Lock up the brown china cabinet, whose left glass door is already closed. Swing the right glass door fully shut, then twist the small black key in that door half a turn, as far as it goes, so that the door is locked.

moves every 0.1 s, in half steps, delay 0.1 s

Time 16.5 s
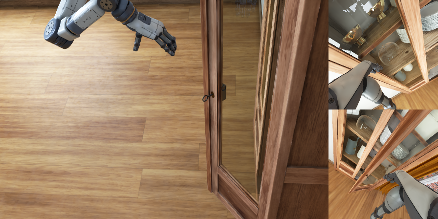C548 R473714508500600500599500488096t515488623i521606624m504606625r487607622l472604602e398704524 L550684603500600499401500511096t515512623i521394624m504394625r487393622l472396602e506667664

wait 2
Ri501500500r500489501l500498501
Ri502500500m501500500r500458494l502476507
Ri502500500m502500500r502437467l506446496
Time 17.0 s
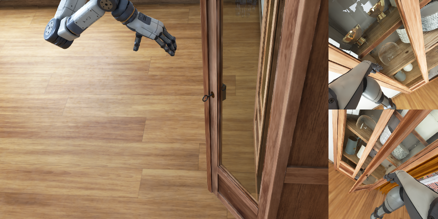C548 R473714508500600500599500488096t515488623i521606624m504606625r487604622l472604603e398704524 L550684603500600499401500511096t515512623i521394624m504394625r487393622l472396602e506667664

Rm502500500r503450448l507439468
Rr502477457l505462455
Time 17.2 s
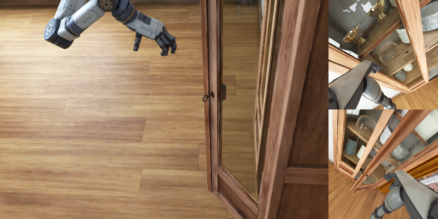C548 R473714508500600500599500488096t515488623i523605624m505606625r488562613l474576609e398704524 L550684603500600499401500511096t515512623i521394624m504394625r487393622l472396602e506667664

Rl501489465
Rl500500486
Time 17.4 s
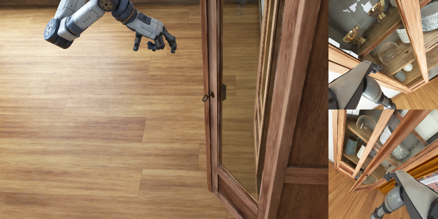C548 R473714508500600500599500488096t515488623i523606624m506606625r490540572l479537570e398704524 L550684603500600499401500511096t515512623i521394624m504394625r487393622l472396602e506667664

Rr500500498l500502495
R500504500r500500498l500501497 L500504500
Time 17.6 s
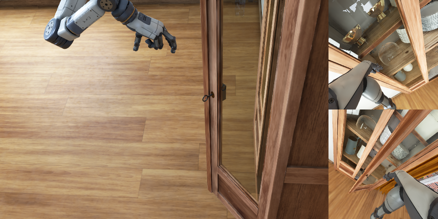C548 R473714508500600500599500488096t515488623i523606624m506606625r490539570l478538563e398704524 L550684603500600499401500511096t515512623i521394624m504394625r487393622l472396602e506667664

R500516500r500500498e500516500 L500516500e500516500
R500530500r500500498e501532498 L500530500e500532500
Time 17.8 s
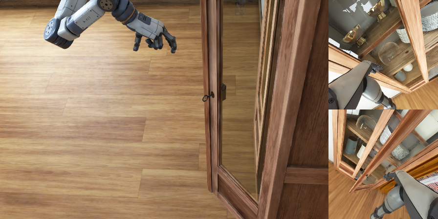C548 R473714508500600500599500488096t515488623i523606624m506606625r490539569l478539561e398704524 L550684603500600499401500511096t515512623i521394624m504394625r487393622l472396602e506667664

R500542500l501500499e500542500 L500542500e500542500
R500550500e498544505 L500550500e499546502
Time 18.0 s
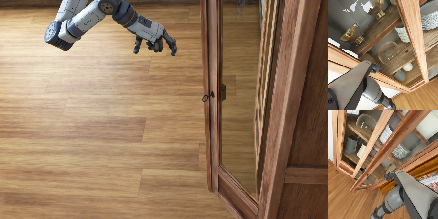C548 R473719508500600500599500488096t515488623i523606624m506606625r490539568l478539560e398710524 L550689603500600499401500511096t515512623i521394624m504394625r487393622l472396602e506673664

R500548500r500501499e498542505 L500548500e499544502
R500540500e499538502 L500540500e500538500
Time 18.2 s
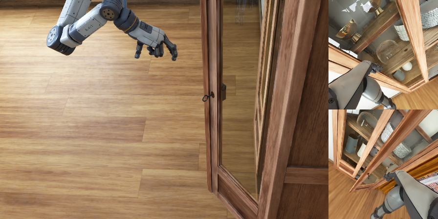C548 R473723508500600500599500488096t515488623i523606624m506606625r490539567l479539560e398712525 L550694603500600499401500511096t515512623i521394624m504394625r487393622l472396602e506676665

R500538500r500501499e500538500 L500538500e500538500
R500536500e501538498 L500538500e500538500
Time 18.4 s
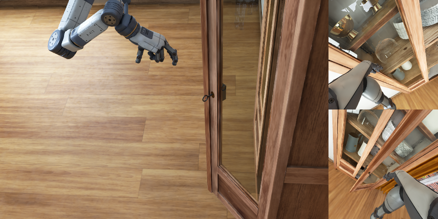C548 R473729508500600500599500488096t515488623i523606624m506606625r490540567l479539560e398719525 L550699603500600499401500511096t515512623i521394624m504394625r487393622l472396602e506682665

R500540500e501540498 L500540500e500540500
R500542500e500542500 L500540500e500542500
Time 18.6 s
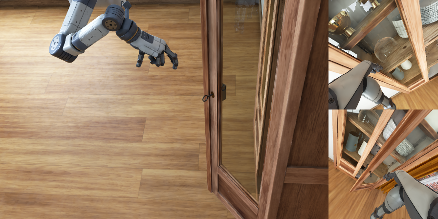C548 R473733508500600500599500488096t515488623i523606624m506606625r490540566l479539560e398723525 L550704603500600499401500511096t515512623i521394624m504394625r487393622l472396602e506687665

R500538500e500540500 L500538500e501540498
R500536500e501538498 L500536500e501538498
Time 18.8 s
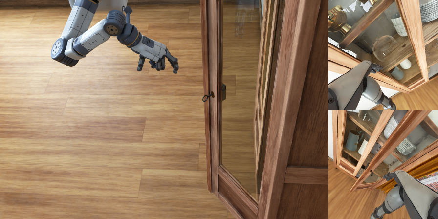C548 R473737508500600500599500488096t515488623i523606624m506606625r490540566l479539560e397726525 L550707603500600499401500511096t515512623i521394624m504394625r487393622l472396602e506689665

R500528500e503534493 L500528500e501532498
R500514500e503522493 L500514500e499518497
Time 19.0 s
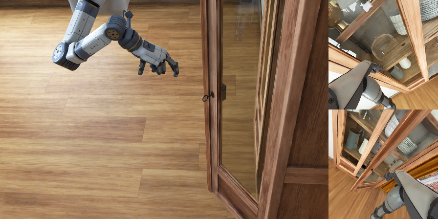C548 R473741508500600500599500488096t515488623i523606624m506606625r490540566l479539560e398730525 L550711603500600499401500511096t515512623i521394624m504394625r487393622l472396602e506693665

hold
L500500500
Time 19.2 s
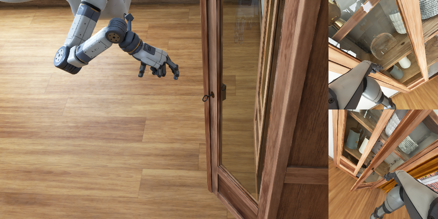C548 R473742508500600500599500488096t515488623i523606624m506606625r490540566l479539560e398733524 L550713603500600499401500511096t515512623i521394624m504394625r487393622l472396602e506696664

hold
hold
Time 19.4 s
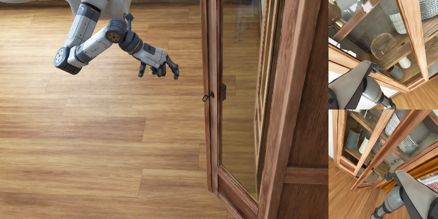C548 R473742508500600500599500488096t515488623i523606624m506606625r490540566l479539560e398732524 L550713603500600499401500511096t515512623i521394624m504394625r487393622l472396602e506695664

R506506492499502497500t500502501i500497501m500498500
R513512482495504496500t500512501i500485501m500488500
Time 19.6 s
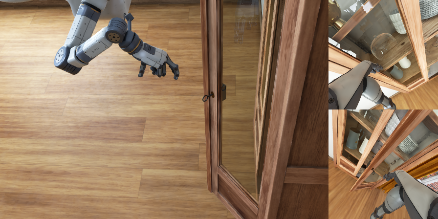C548 R473742508500600500599500488096t515488623i523606624m506606625r490540566l479539560e398733524 L550713603500600499401500511096t515512623i521394624m504394625r487393622l472396602e506695664

R521520468493506492500t500511501
R530528454489508491500t500513501i501489500m500488500
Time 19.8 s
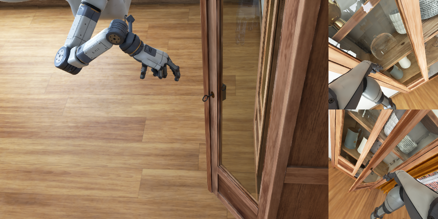C548 R474744506501600499599499487094t515492624i523600626m506602625r490540566l479539560e398733524 L550713603500600499401500511096t515512623i521394624m504394625r487393622l472396602e506695664

R535534439482510487500t500512500i501490500m500488500
R538536427474512484500t500512500i500489500m500488500
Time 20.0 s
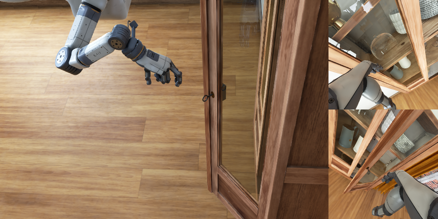C548 R479748499505600493598493483074t515502625i524590626m506592625r490540566l479539560e399735525 L550713603500600499401500511096t515512623i521394624m504394625r487393622l472396602e506695664

R536536422466512482500t500511500i500489500m500488500
R532534420459508484500t500511500i500488500m500488500
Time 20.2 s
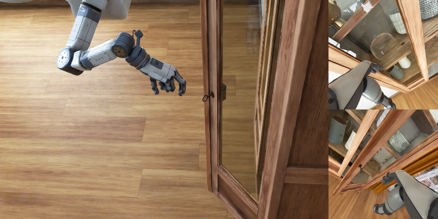C548 R483752490511598482597486480058t515510625i524581626m506584625r490540566l479539560e400737526 L550713603500600499401500511096t515512623i521394624m504394625r487393622l472396602e506695664

R529530421454504486500t500510500i500488500m500488500
R526524424449500486500t500509500i500494500m500489500
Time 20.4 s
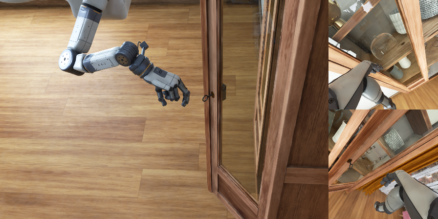C548 R486755481515593467595478480044t515516625i524574626m506576625r490540566l479539560e401740528 L550713603500600499401500511096t515512623i521394624m504394625r487393622l472396602e506695664

R525516436443496485500t500509500i500495500m500495500
R526510448438490487500t500503500m500496500
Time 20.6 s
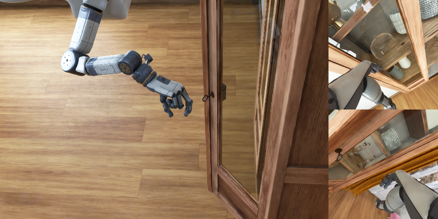C548 R489757472520584450594470486033t515521625i524570626m506570626r490540566l479539560e402742531 L550713603500600499401500511096t515512623i521394624m504394625r487393622l472396602e506695664

R528504469434480490500i500498500m500499500
R531502490434472490500t500505499i499496499m500496499r500500499l500500499
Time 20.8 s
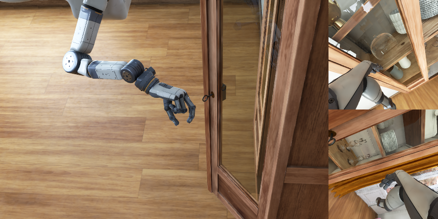C548 R492758468524574437593465495029t515525625i524568626m506569625r490540566l479539560e402743532 L550713603500600499401500511096t515512623i521394624m504394625r487393622l472396602e506695664

R532504517434464490500t500502500i500500499m500499500l500499500
R533506539437458493500
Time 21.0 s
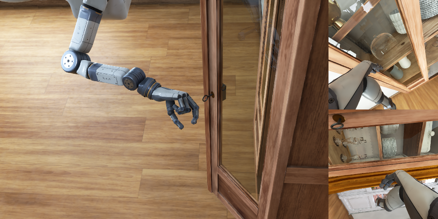C548 R496757466533555424592463514027t515525624i524567626m506567625r490540566l479539559e400742532 L550713603500600499401500511096t515512623i521394624m504394625r487393622l472396602e506695664

R531514567439450494500i500502500
R529520590443442494500m500501500
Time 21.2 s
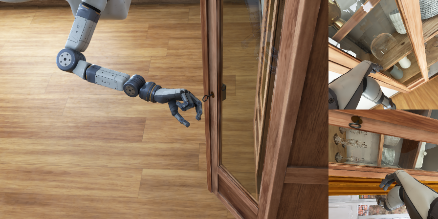C548 R500757469547535419587467536025t515526624i524567625m506567625r490540566l479539559e397737529 L550713603500600499401500511096t515512623i521394624m504394625r487393622l472396602e506695664

R518530605453438496500l500501500
R506536608461438500500
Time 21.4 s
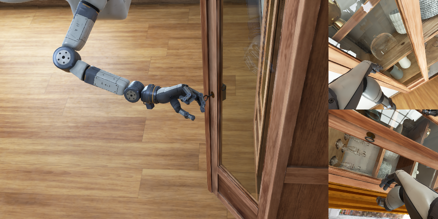C548 R503759479564517425576477560026t515526625i523568625m506567625r490540566l479538560e396731524 L550713603500600499401500511096t515512623i521394624m504394625r487393622l472396602e506695664

R497538604469444501500
R490534590478452501500
